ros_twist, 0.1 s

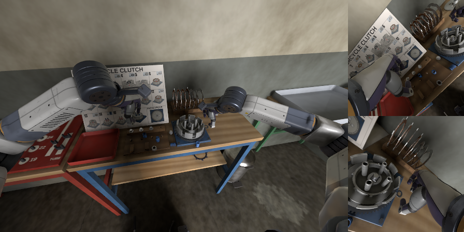R 549 -262 881, 0 0 -100, 100 1 0, 31, tips 16 15 110, 16 79 111, 6 43 74, -10 40 66, -21 39 60. L 505 68 993, 0 -1 -100, -97 26 0, 24, tips 16 -19 107, 16 -74 108, 6 -43 74, -10 -41 66, -22 -39 60. Base. Camera 133 -15 1307, 75 -13 -65, -18 -98 0

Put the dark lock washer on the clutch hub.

right_twist: {linear: {x: 0.000, y: -0.005, z: -0.041}, angular: {x: 0.00, y: 0.00, z: 0.00}}
right_gripper: {position: 0.024}
right_thumb: {thumb_x: -0.001, thumb_y: -0.014, thumb_z: 0.003}
right_index: {index_x: 0.000, index_y: 0.000, index_z: 0.000}
right_middle: {middle_x: 0.000, middle_y: 0.000, middle_z: 0.000}
right_ring: {ring_x: 0.000, ring_y: 0.000, ring_z: 0.000}
right_little: {little_x: 0.000, little_y: 0.000, little_z: 0.000}
left_twist: {linear: {x: 0.000, y: 0.000, z: 0.000}, angular: {x: 0.00, y: 0.00, z: 0.00}}
left_gripper: {position: 0.024}
left_thumb: {thumb_x: 0.000, thumb_y: 0.000, thumb_z: 0.000}
left_index: {index_x: 0.000, index_y: 0.000, index_z: 0.000}
left_middle: {middle_x: 0.000, middle_y: 0.000, middle_z: 0.000}
left_ring: {ring_x: 0.000, ring_y: 0.000, ring_z: 0.000}
left_little: {little_x: 0.000, little_y: 0.000, little_z: 0.000}
cmd_vel: {linear: {x: 0.000, y: 0.000}, angular: {z: 0.00}}
